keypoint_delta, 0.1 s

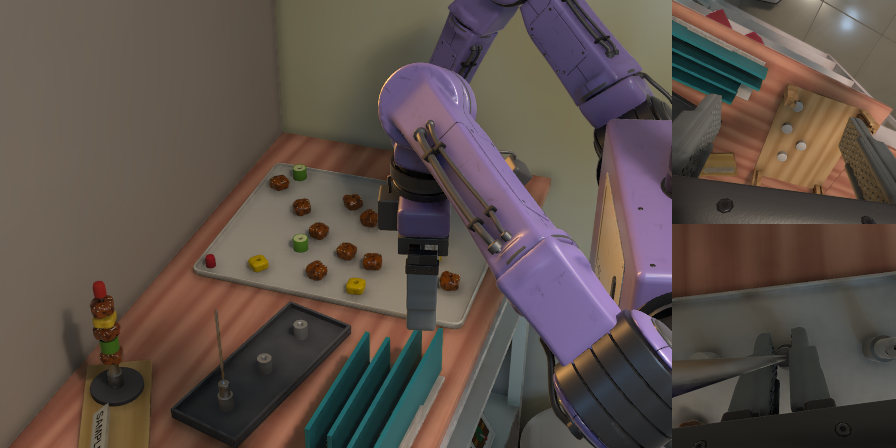R 144 1037 1647, 16 84 52, 96 0 -28, 14. L 73 687 903, 0 100 0, -11 0 -99, 94. Base. Camera 1089, -1 56 83, 100 3 0

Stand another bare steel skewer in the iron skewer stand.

R500495500513499496486499504 L500500500 B500500500
